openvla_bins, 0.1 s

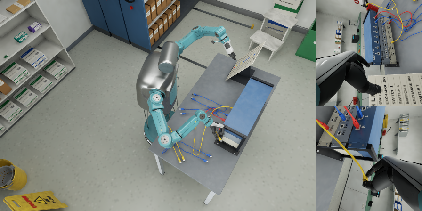R 420 221 1522, 22 95 23, 97 -24 5, 2, tips 15 35 124, 20 58 126, 6 45 62. L 593 -399 1763, 62 31 72, -20 -83 52, 46, tips 15 -5 124, 15 -88 126, 6 -44 74. Base. Camera 2526, -9 -52 -85

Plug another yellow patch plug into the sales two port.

132 130 126 128 128 128 0 128 129 127 128 127 127 128 128 128 128 128 128 128 128 128 121 128 128 128 128 128 128 128 128 128 128 128 128
